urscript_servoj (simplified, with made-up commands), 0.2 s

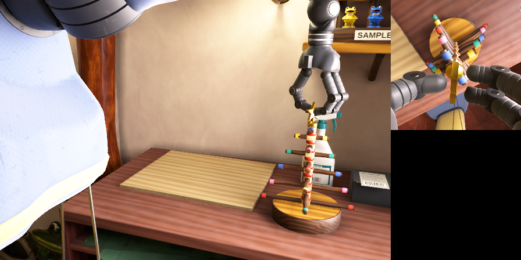R joints 131 61 -135 114 -75 13 -102, 654 -470 312, 0 0 -100, -51 -86 0, 22, tips 0 -23 159, 15 22 160, -15 22 160. Torso joints 773. Base. Camera -331 -591 524, 87 42 -27, 43 -90 0
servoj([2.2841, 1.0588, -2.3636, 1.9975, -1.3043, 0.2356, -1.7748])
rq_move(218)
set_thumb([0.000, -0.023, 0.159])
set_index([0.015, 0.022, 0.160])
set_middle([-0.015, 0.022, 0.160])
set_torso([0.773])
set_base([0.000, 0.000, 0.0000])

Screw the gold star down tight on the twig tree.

rq_move(233)
set_thumb([0.000, -0.019, 0.159])
set_index([0.015, 0.017, 0.160])
set_middle([-0.015, 0.017, 0.160])
set_base([0.000, 0.000, 0.0001])
